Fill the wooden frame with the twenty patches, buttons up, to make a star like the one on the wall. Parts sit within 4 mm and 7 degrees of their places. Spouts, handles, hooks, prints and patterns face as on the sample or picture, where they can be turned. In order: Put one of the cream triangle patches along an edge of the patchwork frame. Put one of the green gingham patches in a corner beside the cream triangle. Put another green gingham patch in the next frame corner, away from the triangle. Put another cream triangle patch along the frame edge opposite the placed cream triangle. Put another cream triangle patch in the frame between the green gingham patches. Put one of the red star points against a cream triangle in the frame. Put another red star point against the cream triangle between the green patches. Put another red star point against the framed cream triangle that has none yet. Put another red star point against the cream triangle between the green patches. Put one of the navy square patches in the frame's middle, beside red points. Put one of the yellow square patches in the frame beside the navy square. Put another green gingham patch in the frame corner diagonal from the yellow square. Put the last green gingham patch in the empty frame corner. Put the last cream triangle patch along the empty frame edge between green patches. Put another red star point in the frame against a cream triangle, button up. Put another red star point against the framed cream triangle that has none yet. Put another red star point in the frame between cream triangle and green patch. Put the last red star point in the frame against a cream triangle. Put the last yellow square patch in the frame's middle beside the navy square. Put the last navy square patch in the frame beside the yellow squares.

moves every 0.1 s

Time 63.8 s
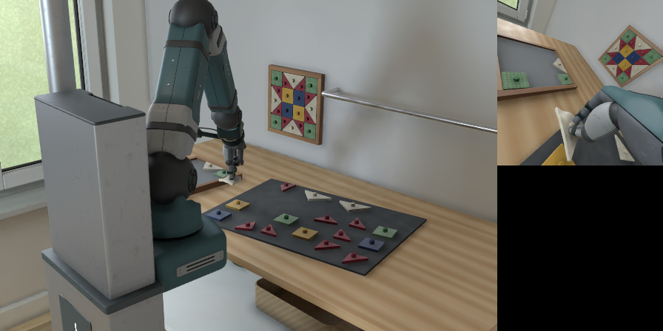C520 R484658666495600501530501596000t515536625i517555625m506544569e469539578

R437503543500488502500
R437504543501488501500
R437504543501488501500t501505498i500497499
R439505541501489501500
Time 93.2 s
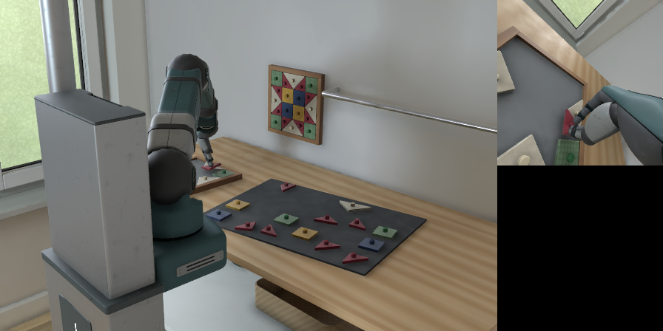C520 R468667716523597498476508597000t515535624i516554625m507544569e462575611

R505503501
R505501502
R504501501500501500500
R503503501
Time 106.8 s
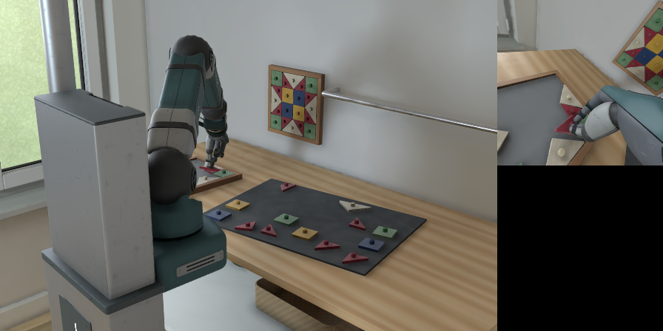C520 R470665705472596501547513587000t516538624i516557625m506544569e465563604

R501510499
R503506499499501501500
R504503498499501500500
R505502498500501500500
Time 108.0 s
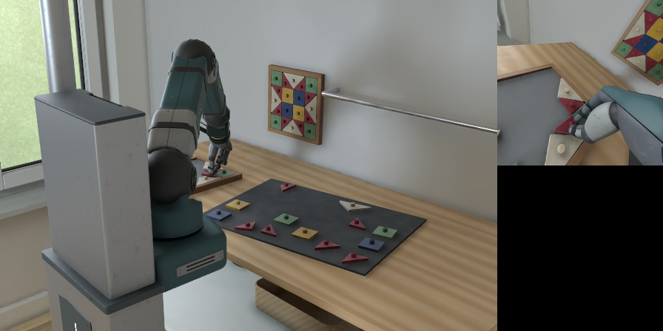C520 R472670704471596501550515585002t515535624i516560625m506544569e466566605

Ri499506500m500499503
Rm500499504
Rm500500502
Rt500499500m500500502
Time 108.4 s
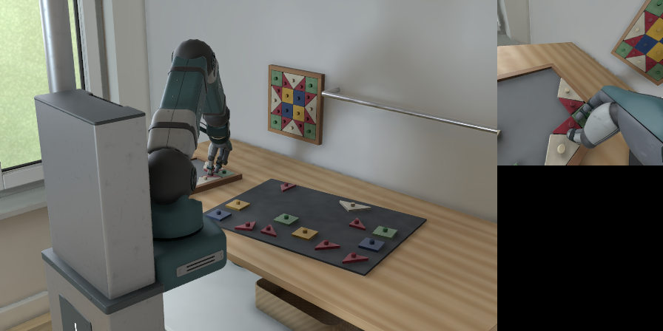C520 R472670704471596501550515585012t515528624i515566625m506543573e466566605

hold
Rm500500502
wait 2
R501492499
R502484497
R508481488497496497500
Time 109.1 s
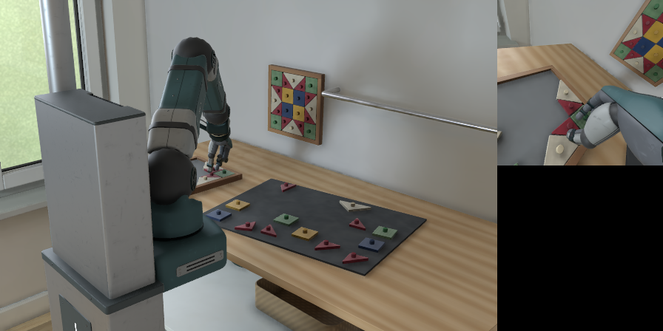C520 R472667703471596501550514585012t515528624i515566625m506543574e466564604

R514483478494491494500
R519486471491485491500
R520489468489480489500
R520493468488477489500
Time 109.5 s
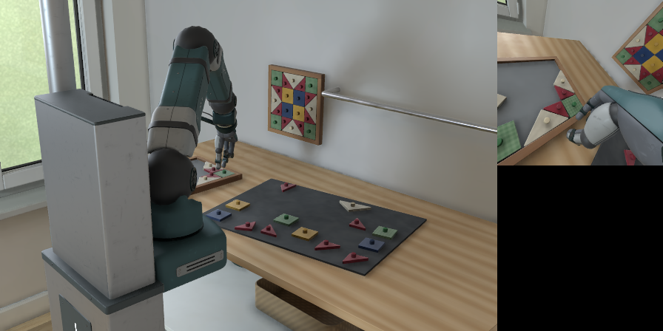C520 R479661692484598485534519592012t515528624i515566625m506543574e469557598

R520495469487476490500
R520496469487476491500
R520496469487475493500
R519497468487475494500
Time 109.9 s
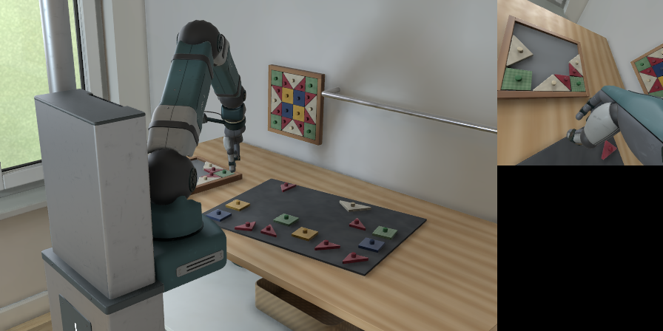C520 R488659678505594466505533594012t515528624i515566625m506543574e471553595

R519498468488474495500
R520498468488474496500
R519499468488474497500
R520500468488474499500
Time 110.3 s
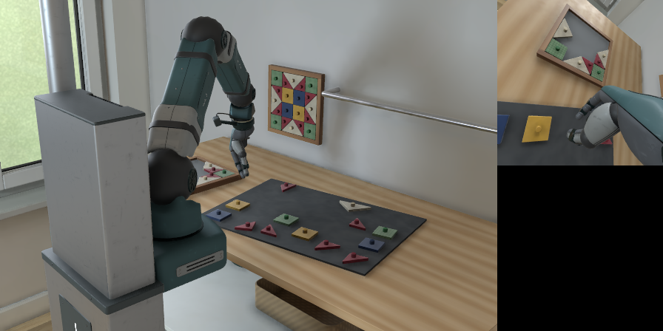C520 R497658664525586456474549583012t515528624i515566625m506543574e474551592

R519500468489474500500
R520499467489474501500
R520499466489474502500
R520500467490474504500
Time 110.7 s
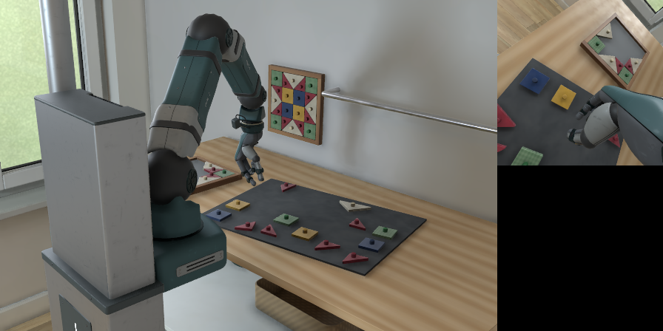C520 R505657651541580456446560559012t515528624i515566625m506543574e477549589

R520500467490475505500
R520500466491476506500
R520500466491476508500
R520500466492477509500
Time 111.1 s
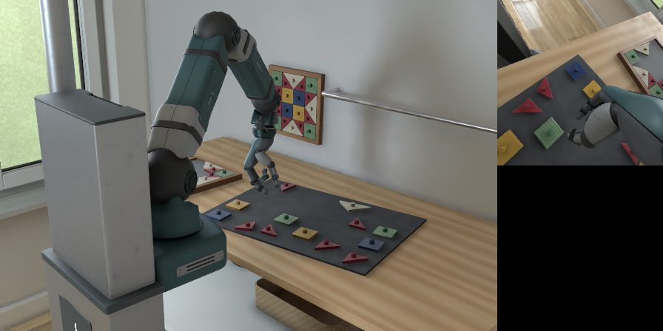C520 R514657637549579462425560528012t515528624i515566625m506543574e481548586

R521500466493478510500
R521500466494479511500
R521499467495480512500
R521500467496481513500
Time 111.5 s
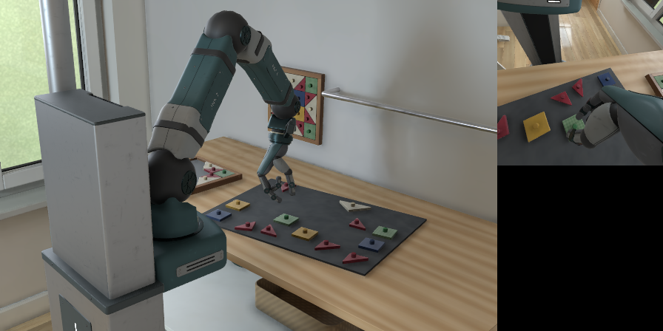C520 R523658622547583470413548498012t515528624i515566625m506543574e487547582

R521500467497481514500
R522501466498482515500
R522501466499484516500
R523502466500486517500
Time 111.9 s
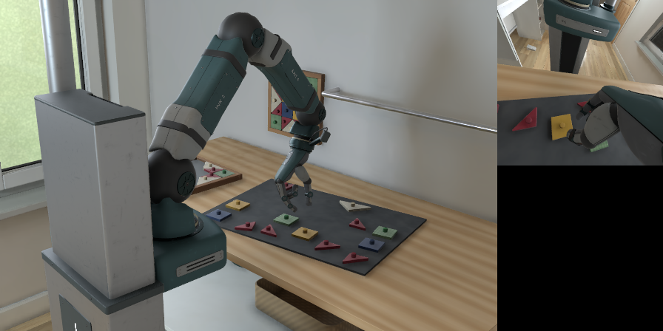C520 R532658608534592479408529474012t515528624i515566625m506543574e495548577

R523502467501487517500
R522504468503489516500
R520504471504491514500
R516505477503494511500
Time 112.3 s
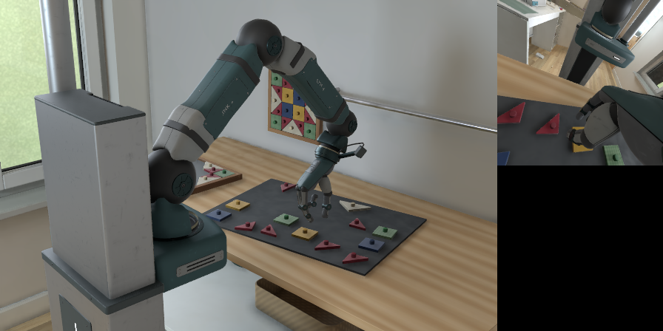C520 R541660594515598487409509459012t515528624i515566625m506543574e505551572

R512505483502497508500
R507506489501499504500
R504506493501501501500
R502504497
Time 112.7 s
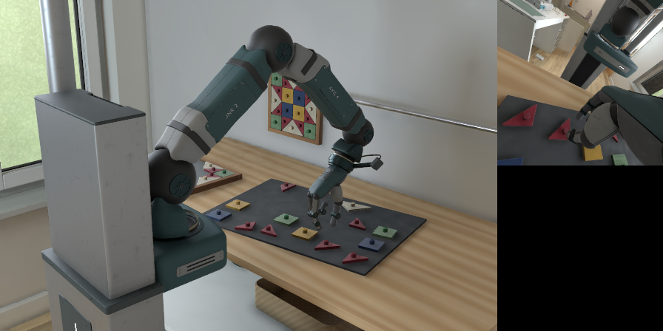C520 R545662588508599490410503457012t515528624i515566625m506543574e509553570

hold
hold
hold
hold
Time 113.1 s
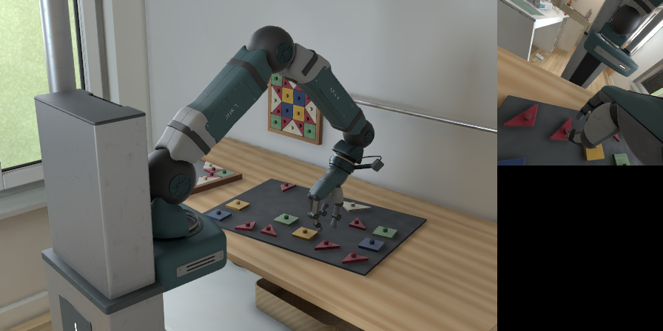C520 R545663588508599490409503458012t515528624i515566625m506543574e509554570

hold
R499509501
R498517501
R498520501
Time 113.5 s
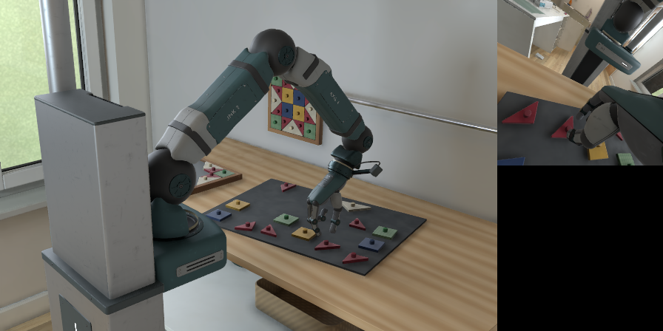C520 R545667588508599489409503458012t515528624i515566625m506543574e510555571

R499517500500499500500t500504500i500496500
R500513500
R500509500500500500500t500504500i500496500
R500505500t500504500i501495500
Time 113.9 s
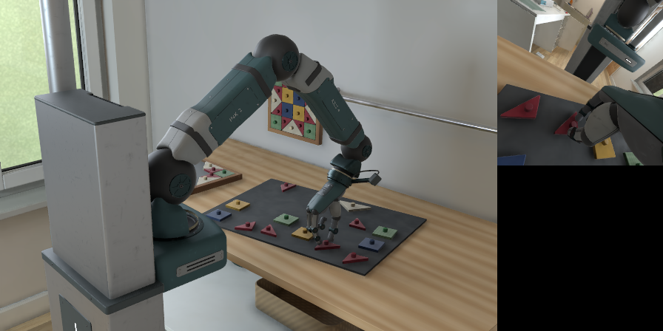C520 R545672588508599490410503457006t515532624i515562625m506543574e512558572

Rt500504500
Rt500504500i501495500
Rt499499500i500495500
Ri500495500
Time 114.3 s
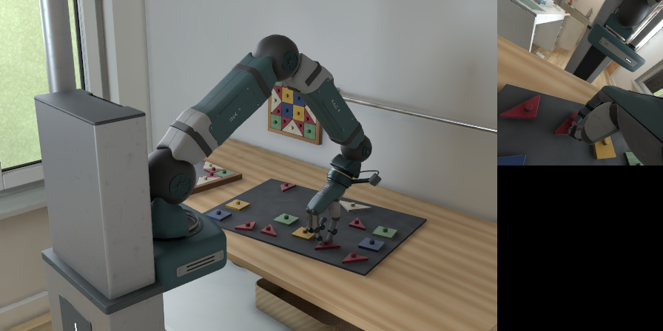C520 R545672588508599490410503457002t515533625i516557626m506543574e512559572

Ri500495500
Ri501494500
Rt501504499i501496498m500500499
R501500500t501506499m500500497
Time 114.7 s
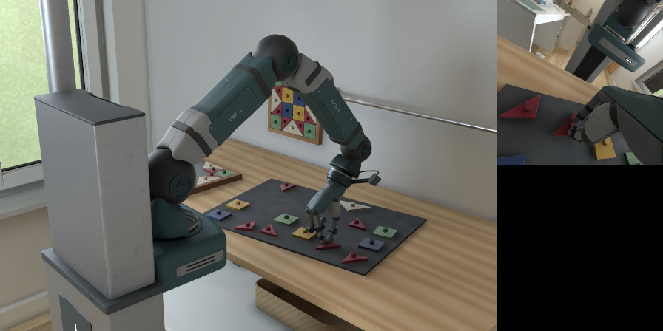C520 R545672588508599490410503457001t515532624i517554626m506543574e512558572

R500493500
R498486503i500497499m500500497
R491481513499500496500t500504499m500500497
R483480524498500492500
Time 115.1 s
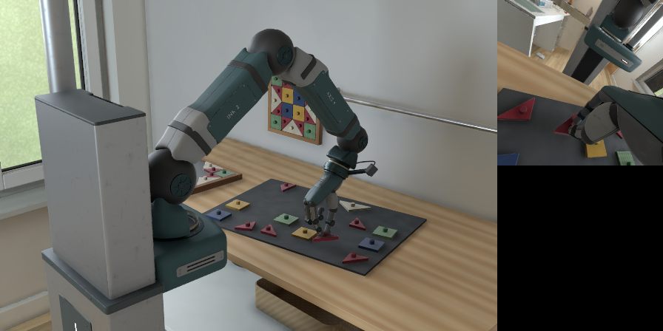C520 R543666592512599489410506457000t515534624i516554625m506543570e509555572

R475483533498503488500
R472487536498506485500
R471491537499508484500
R472493536501510484500
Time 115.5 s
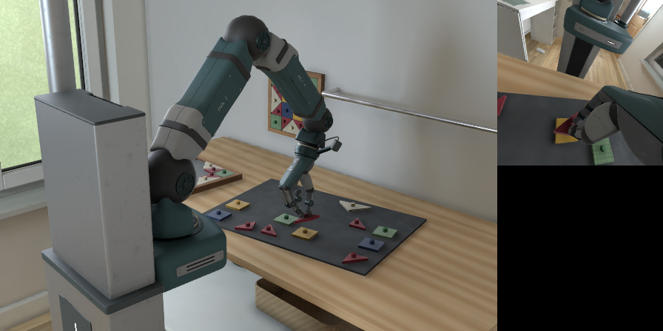C520 R531661607531594484410524465000t515534624i516554625m506543569e497549577

R473495536502511484500
R473496535504512485500
R473497534505513486500
R473497533506513487500
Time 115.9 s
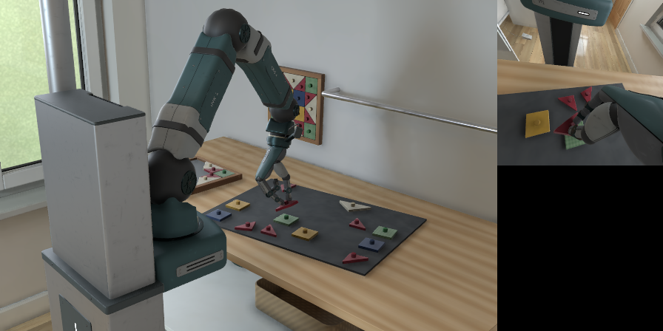C520 R519659622548586481412545483000t515534624i516554625m506543569e486546581

R473498533507514489500
R473498534508515490500
R473499534509516491500
R472499534510517492500
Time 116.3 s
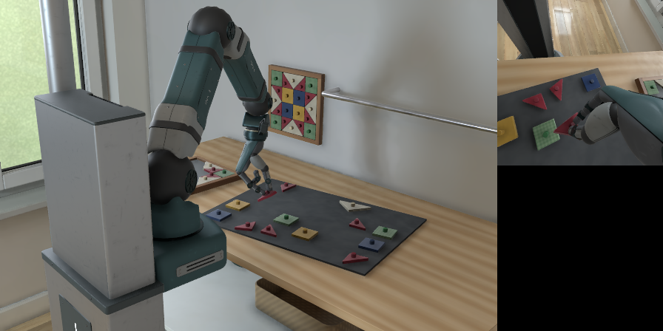C520 R507658637555581479419558507000t515534624i516554625m506543569e478545584

R472499534511517493500
R471499534511517495500
R470499533511518496500
R470499533512519498500
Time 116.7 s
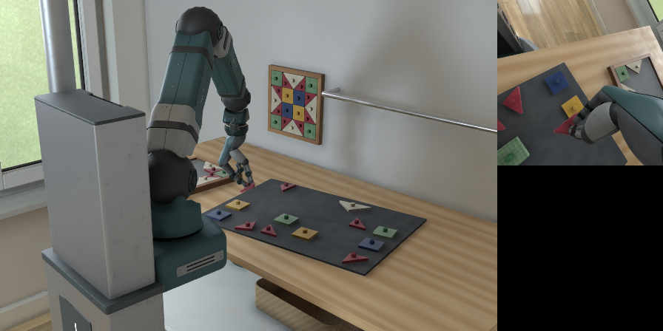C520 R495658651555580477428560536000t515534624i516554625m506543569e472546587

R469499533512519499500
R469499533512519500500
R468500532512519502500
R467501532513519503500
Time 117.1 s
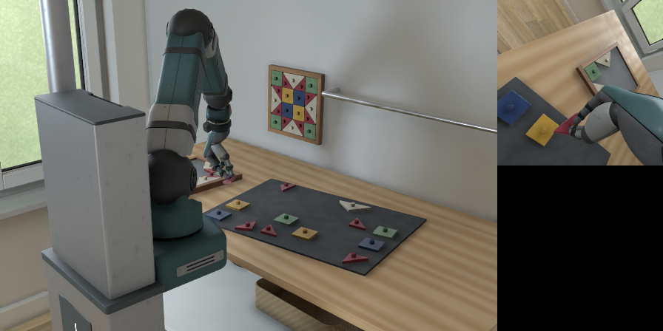C520 R482658665548585477442550564000t515534624i516554625m506543569e466547589

R467501531513519504500
R466501531513519506500
R466501530512518507500
R465502530512518508500
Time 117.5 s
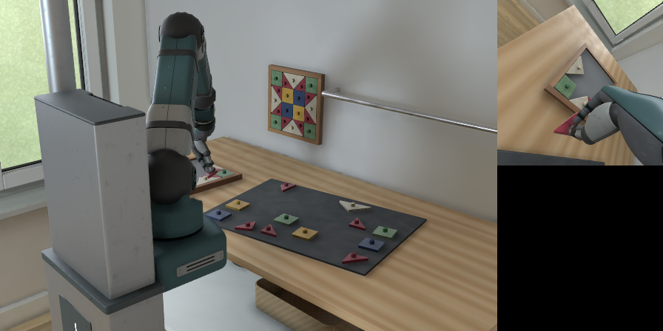C520 R468658678534592481458533585000t515534624i516554625m506543569e461549592

R464503529512518510500
R464504528512517510500
R466505526510515510500
R469506524509513510500
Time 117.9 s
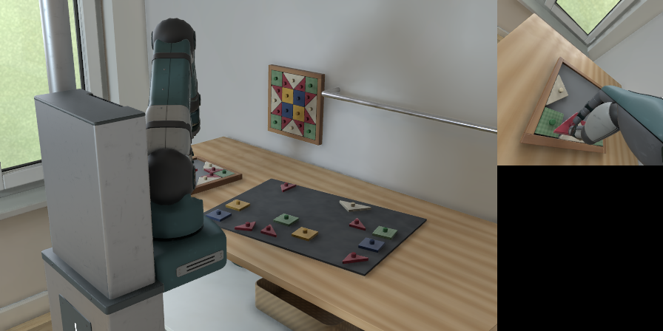C520 R453660690517598489476515596000t515534624i516554625m506543569e457553596

R474507519507509508500
R481507513505505505500
R487507509503502503500
R491507505
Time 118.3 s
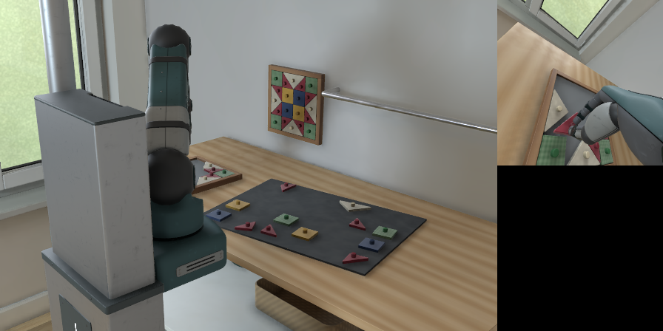C520 R446663695510599494482507598000t515534624i516554625m506543569e454556599

R495505502
hold
hold
hold
hold
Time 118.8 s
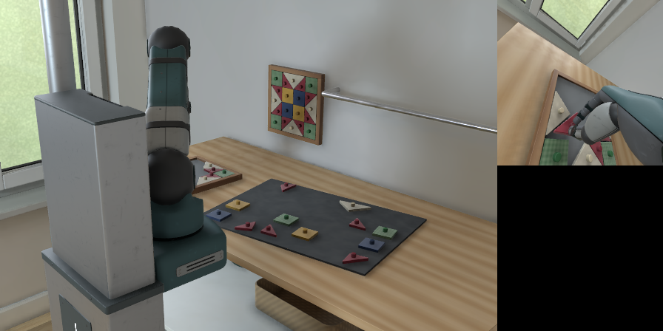C520 R445664695510599494482507598000t515534624i516554625m506543569e453557600

R499504502495495497500
R499508503491490494500
R499510503492491494500
R499509501496494497500
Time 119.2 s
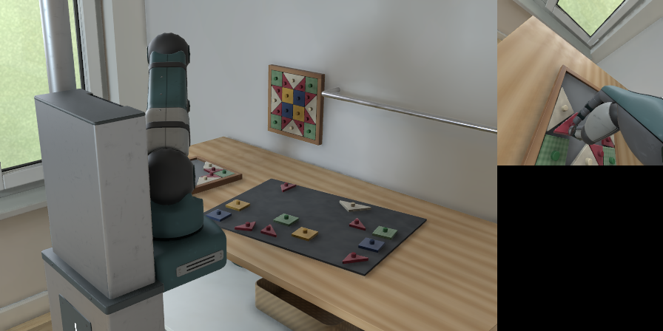C520 R445667696517598486472518594000t515534624i516554625m506543569e452562603

R499505498
R498503496
R497502496
R498502496
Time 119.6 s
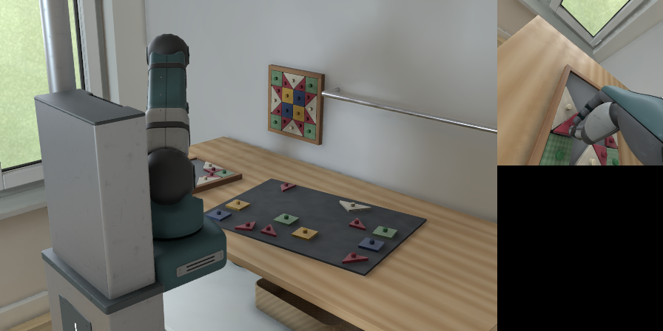C520 R444669695517598486471518594000t515534624i516554625m506543569e452562603

R499502497
R500503499i500498499m500500499
Rt500501500i500499500
R500501500t500499500i500501500m500500501
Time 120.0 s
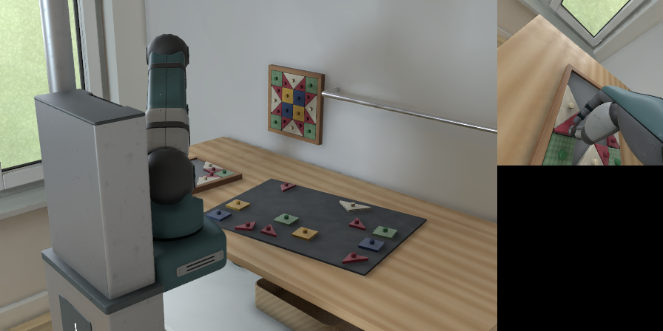C520 R444670695517598486471518594000t515534624i516555625m506543569e452562603

Rt500497500i500503500m500500501
Rt500495500i499505500
R500500500t500491500i499512500m500500502
Rt500495500i499510500
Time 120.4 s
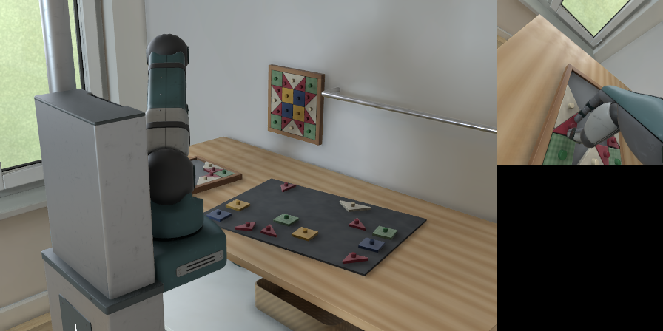C520 R444670694517598486471518594010t515527624i516563625m506543571e452562603

Rt500498500m500500502
Ri500502500m500500502
Rm500500502
Rm500500502
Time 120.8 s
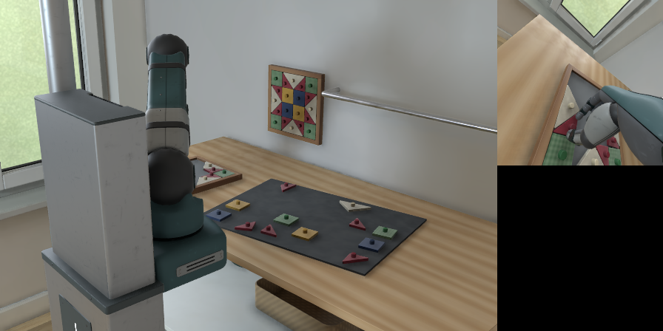C520 R444670694517598486471518594013t515527624i516566625m506543573e452562603

hold
hold
R501492500i499500500
R504485498
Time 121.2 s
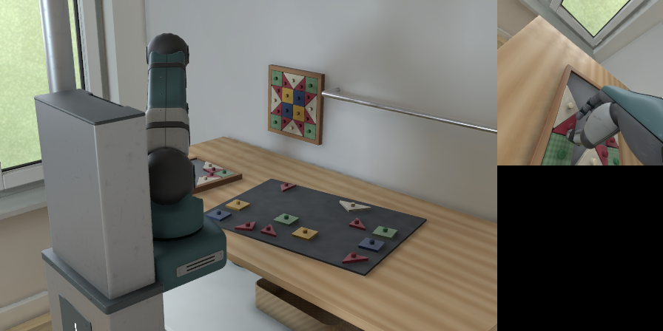C520 R444668694517598486471518594013t515527624i515566625m506543574e452562603

R519481492500503500500
R536482485501507500500
R551485477501511501500
R559488471501513501500
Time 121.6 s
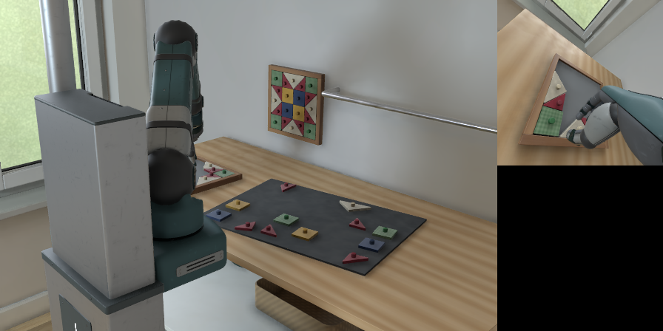C520 R459661687515598486482517597013t515527624i515567625m506543574e457554597

R562492467501515501500
R563494465502515501500
R563495462502516501500
R561495460502516501500
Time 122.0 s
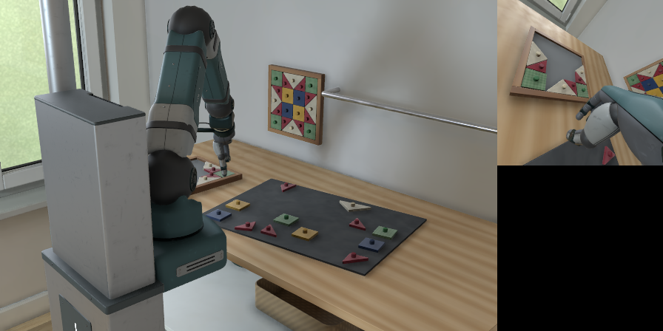C520 R484659672510599486504513599013t515527624i515567625m506543574e467545587

R560496458502516501500
R559497456502517501500
R557497454502517501500
R555498452502517501500
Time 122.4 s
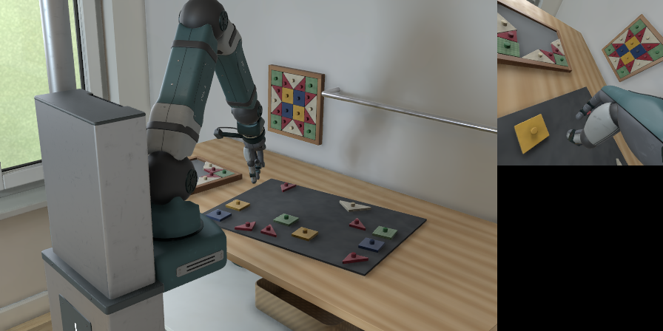C520 R506657654505599488527510596013t515527624i515567625m506543574e474539577

R554498449502518501500
R553499447502518500500
R551499445502518500500
R549500444502519500500
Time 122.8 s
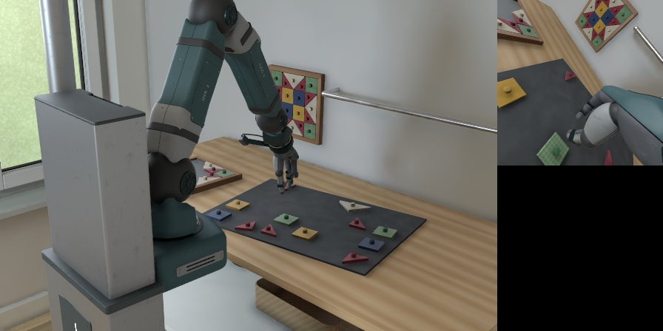C520 R526657633501600491551507586013t515527624i515567625m506543574e480535566

R547501442502520500500
R545501440502520500500
R542501438502520499500
R540502436503521499500
